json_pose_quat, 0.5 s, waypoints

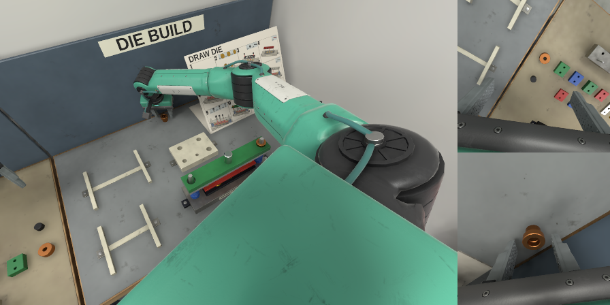R 777 -374 33, 20 -19 -96, 70 72 0, 50. L 600 141 253, 0 0 -100, -15 99 0, 110. Base. Head -47 53. Camera 108 -55 686, 41 -44 -80, -73 -69 0
{"right": {"position": [0.777, -0.374, 0.033], "rotation": [0.128, 0.371, 0.918, -0.052], "gripper": 0.050}, "left": {"position": [0.600, 0.141, 0.253], "rotation": [0.000, 0.077, -0.997, -0.001], "gripper": 0.110}, "base": [0.000, 0.000, 0.000], "head": [-0.816, 0.921]}

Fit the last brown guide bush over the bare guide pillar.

{"right": {"position": [0.777, -0.373, 0.033], "gripper": 0.000}, "head": [-0.813, 0.920]}
